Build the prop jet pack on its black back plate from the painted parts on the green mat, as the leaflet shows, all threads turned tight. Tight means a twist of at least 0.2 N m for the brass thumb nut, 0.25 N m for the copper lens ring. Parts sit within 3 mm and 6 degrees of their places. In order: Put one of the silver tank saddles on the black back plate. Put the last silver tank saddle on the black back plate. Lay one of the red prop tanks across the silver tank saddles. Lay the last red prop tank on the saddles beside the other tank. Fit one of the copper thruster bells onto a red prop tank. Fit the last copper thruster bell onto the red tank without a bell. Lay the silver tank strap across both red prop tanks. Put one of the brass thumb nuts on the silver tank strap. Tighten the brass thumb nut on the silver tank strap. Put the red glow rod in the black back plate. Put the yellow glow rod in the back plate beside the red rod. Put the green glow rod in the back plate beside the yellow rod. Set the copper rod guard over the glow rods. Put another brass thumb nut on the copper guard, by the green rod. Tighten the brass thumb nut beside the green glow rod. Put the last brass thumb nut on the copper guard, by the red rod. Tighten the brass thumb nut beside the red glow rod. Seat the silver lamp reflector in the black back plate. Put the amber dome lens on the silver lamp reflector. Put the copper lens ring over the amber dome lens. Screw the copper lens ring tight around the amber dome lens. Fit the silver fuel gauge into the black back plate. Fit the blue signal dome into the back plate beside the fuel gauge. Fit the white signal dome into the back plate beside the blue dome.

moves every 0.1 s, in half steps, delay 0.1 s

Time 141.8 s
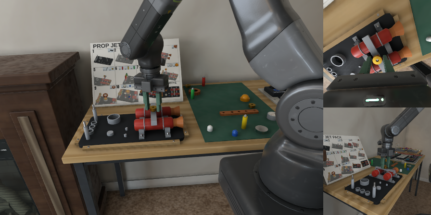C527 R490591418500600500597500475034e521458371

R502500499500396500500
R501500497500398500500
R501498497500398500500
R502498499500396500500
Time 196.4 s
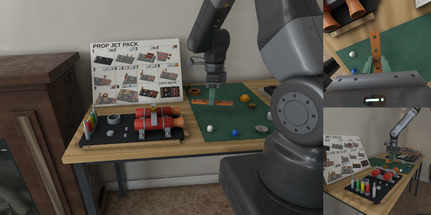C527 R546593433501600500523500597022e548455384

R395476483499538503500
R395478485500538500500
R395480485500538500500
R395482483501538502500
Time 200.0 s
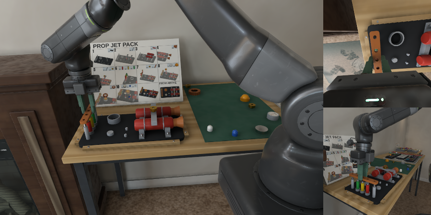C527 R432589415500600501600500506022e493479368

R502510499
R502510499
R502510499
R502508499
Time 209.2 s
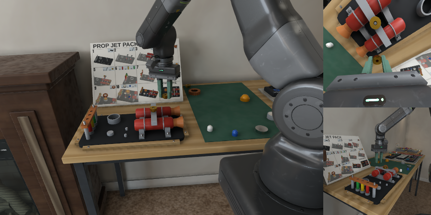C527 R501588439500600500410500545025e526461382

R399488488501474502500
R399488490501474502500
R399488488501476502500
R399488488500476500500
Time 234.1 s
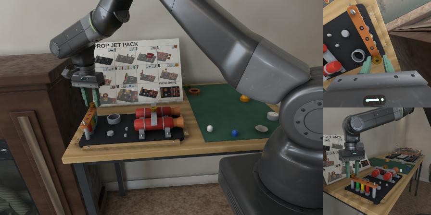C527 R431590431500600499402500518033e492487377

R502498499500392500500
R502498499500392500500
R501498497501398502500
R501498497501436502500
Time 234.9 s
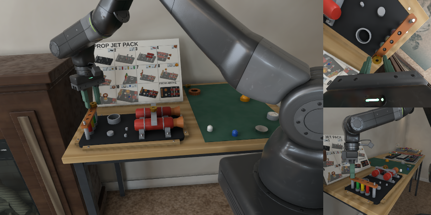C527 R431590431500600499433500426033e492487377

R504496499500500500466
hold
R501498497
hold
hold
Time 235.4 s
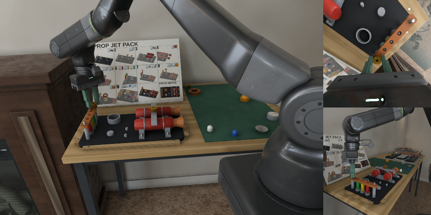C527 R431590431500600499433500426024e492487377

hold
R502498499500508500500
R502498499500548500500
R502498499500588500500
R502498499500606500500
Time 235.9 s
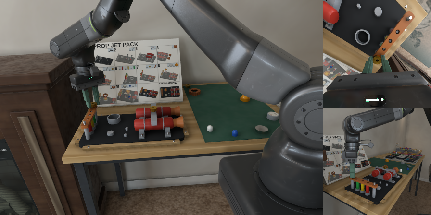C527 R431590431500600499422500437024e492487377

R502498499500610500500
R502498499500610500500
R502498499500610500500
R502498499499610498500
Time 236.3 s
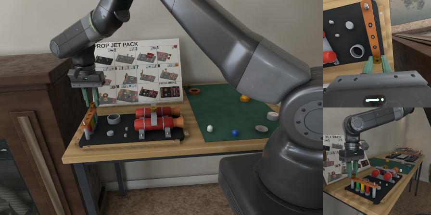C527 R431590431500600499400500504024e492486377

R502498499499610498500
R504498499499610498500
R504498499499610498500
R504498499499610498500
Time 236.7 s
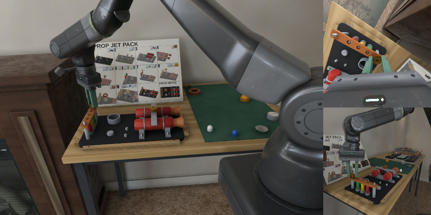C527 R431590431499600500444500583024e492486377

R503498497499610498500
R503498497499610498500
R503498497499610498500
R503498497497610499500
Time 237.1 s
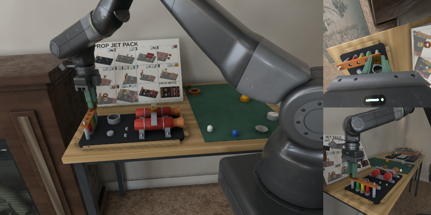C527 R431590431500600500524500597024e492486377

R503498497498610501500
R503498497500610500500
R503498497500610500500
R503498497498610501500
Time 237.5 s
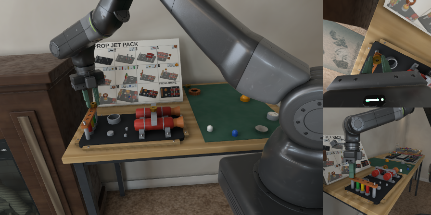C527 R431590431500600500588500547024e492486377

R501498497498610501500
R501498497500610500500
R501498497500610500500
R501498497500610500500
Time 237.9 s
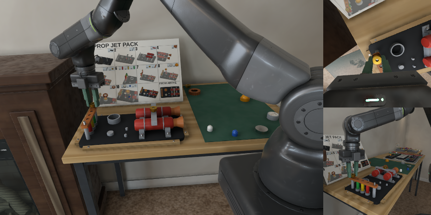C527 R431590431500600500594500466024e492486377

R502498499500610500500
R502498499498610501500
R502498499498610501500
R501498497500610500500
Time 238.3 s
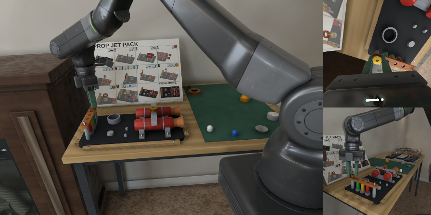C527 R431590431500600500538500408024e492486377

R501498497499604498500
R501498497500564500500
R502498499500522500500
hold
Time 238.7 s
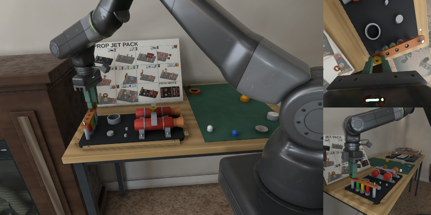C527 R431590431500600500470500404024e492487377

hold
R502498499500500500510
hold
hold
hold
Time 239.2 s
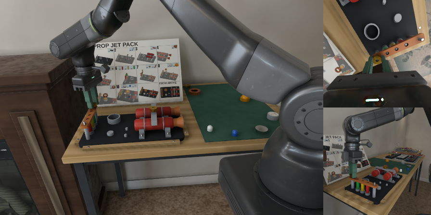C527 R431590431500600500469500405032e492487377

R501498497500492500500
R501498497500456500500
R501498497500418500500
R502498499501400502500
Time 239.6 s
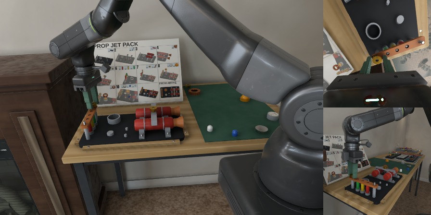C527 R431590431500600500483500402034e492487377

R504498499501398502500
R504498499500398500500
R501498497500396500500
R501498497500396500500
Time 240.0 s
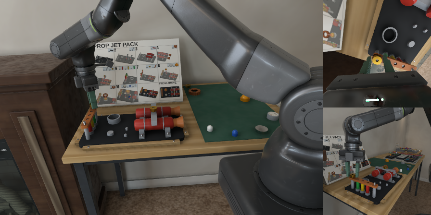C527 R431590431500600500556500417034e492487377

R504496499500396500500
R504496499500396500500
R502498499500398500500
R501498497500398500500
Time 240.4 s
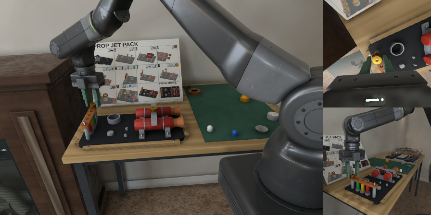C527 R431590431500600500596500472034e492486377

R501498497500396500500
R502498499500396500500
R502498499500398500500
R502498499501398502500
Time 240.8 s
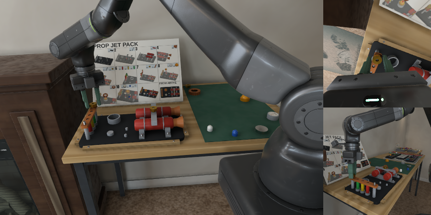C527 R431590431500600500588500548034e492487377

R502498499501396502500
R504498499500396500500
R503498497500398500500
R501498497500398500500
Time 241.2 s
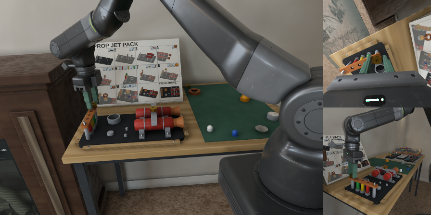C527 R431590431500600500519500598034e492487377

R502496499500396500500
R502498499500396500500
R502498499501398502500
R501498497501398502500
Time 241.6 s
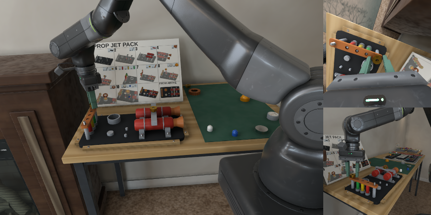C527 R431590431500600499444501583034e492487377

R501496497500404500500
R502498499500440500500
R502498499
hold
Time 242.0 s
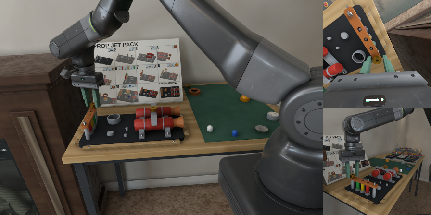C527 R431590431500600499406501535034e492487377

R503498497500500500500
hold
R502498499500500500466
hold
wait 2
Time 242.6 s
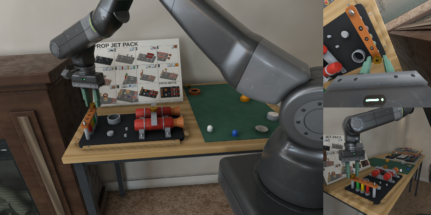C527 R431590431500600499405501531034e492487377

hold
hold
R501498497501506502500
R501498497500540500500
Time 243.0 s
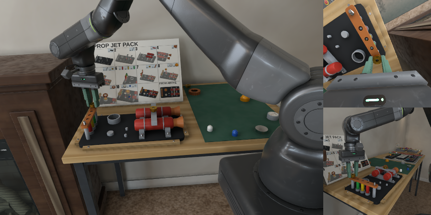C527 R431591431500600499405500532024e492487377

R501498497500578500500
R502498499500594500500
R502498499500596500500
R502498499500596500500
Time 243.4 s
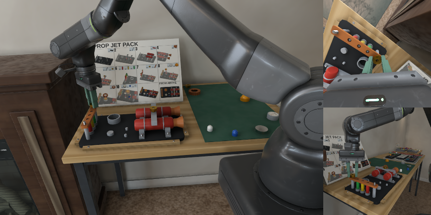C527 R431591431500600499431500572024e492487377

R501498497500596500500
R501498497499596498500
R501498497499596498500
R502498499500596500500
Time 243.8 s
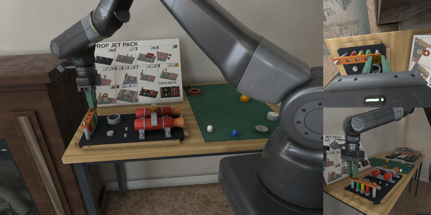C527 R431591431500600500505500600024e492487377

R502498499500596500500
R502498499500596500500
R502498499500594500500
R502498499499576498500
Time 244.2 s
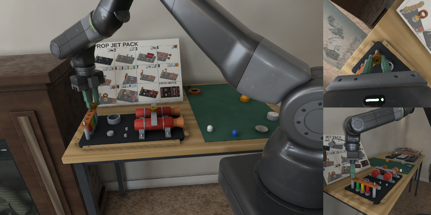C527 R431591431500600500571500571024e492487377

R502498499499556498500
R502498499500548500500
R502498499500546500500
R502498499500544500500
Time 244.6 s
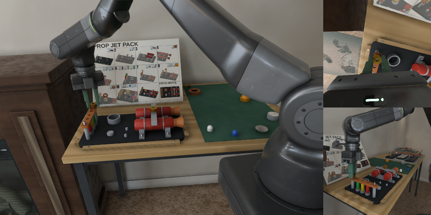C527 R431591431500600500593500538024e492487377

R502498499500544500500
R502498499500546500500
R502498499500546500500
R502498499500536500500
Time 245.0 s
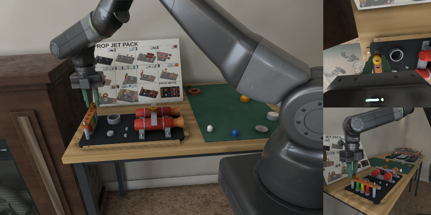C527 R431591431500600499600500502024e492487377

R502498499500486500500
hold
hold
hold
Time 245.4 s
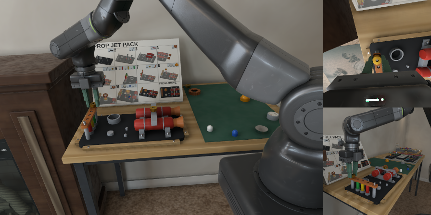C527 R431591431500600499600500502024e492487377

hold
R503498497500510500500
R503498497500526500500
R501498497500536500500
R501498497500536500500
R501498497500524500500
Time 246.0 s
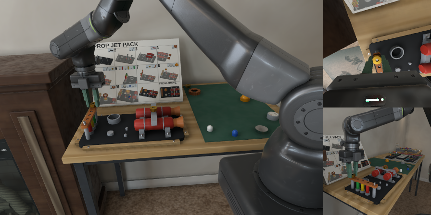C527 R431591431500600499599500489024e492487377

hold
R502498499
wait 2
R502498499500504500516
hold
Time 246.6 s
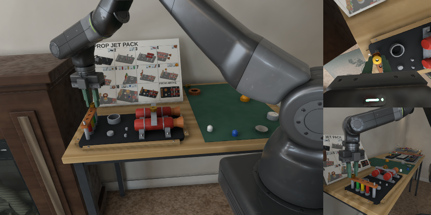C527 R431591431500600499598500480024e492487377

hold
hold
R508486499500500500500
R515466500501494502500
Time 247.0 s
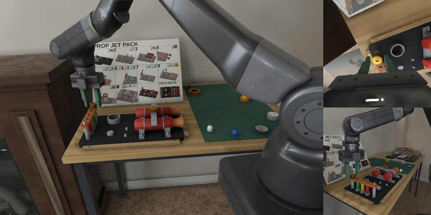C527 R431591431500600499598500479040e492487377

R537458507501490502500
R569470518501488502500
R590484527502482506500
R598492531505476507500
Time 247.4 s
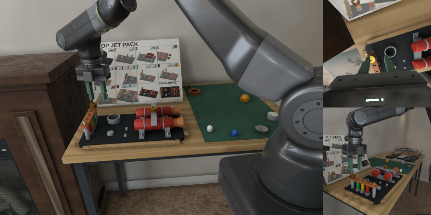C527 R439584433499600500599501485040e498480377

R600498530505472507500
R600502530505470507500
R600504530507470508500
R599504528507472508500
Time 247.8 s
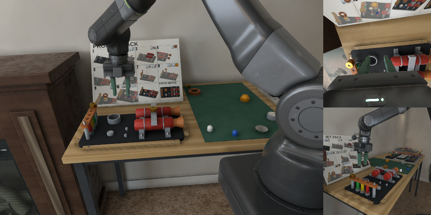C527 R461584441493600502600507506040e511470380

R599504528507472506500
R598504531507470506500
R598504531508470505500
R598504531508470505500
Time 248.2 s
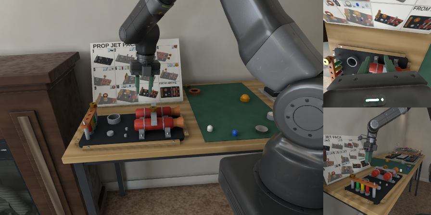C527 R479585447487599504596511525040e523465384

R597502535509470507500
R596504538509472507500
R594504543510472505500
R590504549510470505500
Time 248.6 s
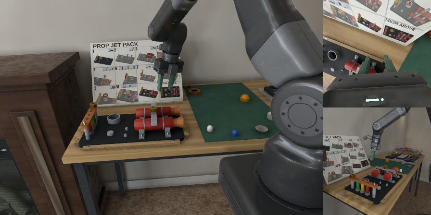C527 R503586456480598507586514549040e534462389

R585504557510470505500
R577506566512470504500
R568504576513472506500
R558504583513472506500
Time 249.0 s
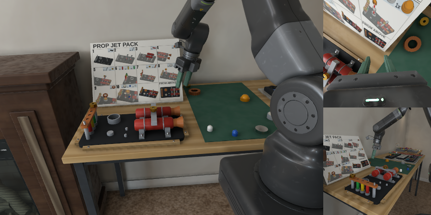C527 R520588467475596510574513566040e545465398

R548504589512472504500
R535504596514472503500
R524506600515472505500
R518512600515474505500
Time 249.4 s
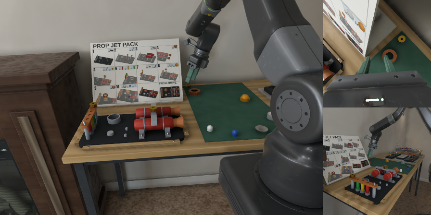C527 R532589489468594513555508583040e552474409

R513522594514478503500
R503536585510482503500
R495542564507490502500
R489544539504496500500
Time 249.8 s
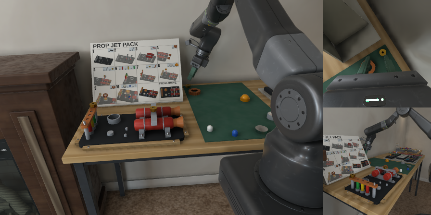C527 R534594510463592514539502592040e554490422

R489530515
hold
R499500498
hold
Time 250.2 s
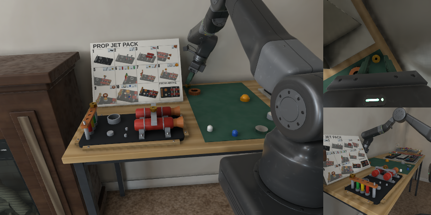C527 R532601516462591515537500593040e553498427

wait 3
R499498498
hold
R499498498
R499498498
hold
R499500498
R500512496
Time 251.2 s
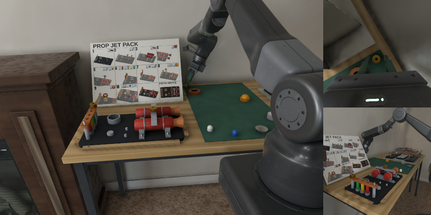C527 R532601515462591515538500593040e553498427

R499522492500502500500
R496524495
R494516500
R496508500
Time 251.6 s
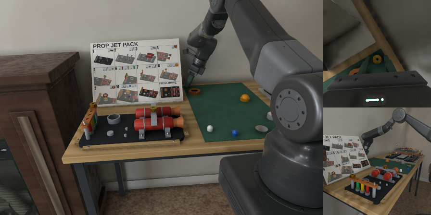C527 R532605515462591516538500592040e553500427

R499502498
hold
hold
R500498500500500500460
hold
